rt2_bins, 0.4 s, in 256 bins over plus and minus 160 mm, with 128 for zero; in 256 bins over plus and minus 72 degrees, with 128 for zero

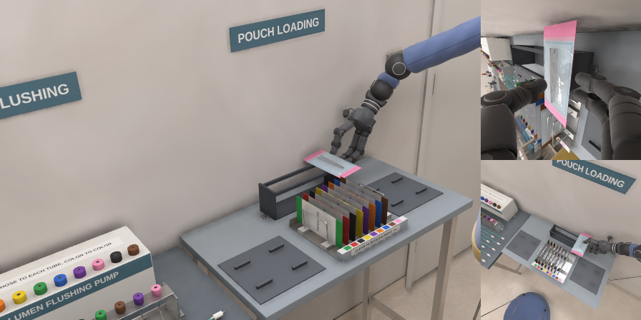R 720 -433 124, 21 69 -69, -21 -65 -73, 45, tips 0 -34 176, 15 33 178, -15 33 178. Base. Camera 21 936 859, 57 -69 -44, -79 -61 -6

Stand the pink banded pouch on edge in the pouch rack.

0 126 122 122 152 120 127 205 128 133 128 128 123 128 128 124 128 128 128 128
